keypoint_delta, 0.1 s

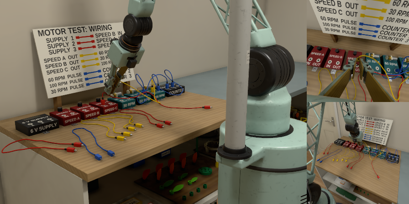R -194 383 1584, -39 83 40, 72 0 70, 12. Camera 489, -1 27 96, 100 2 0

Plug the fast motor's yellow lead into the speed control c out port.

R505516495514504503497504487
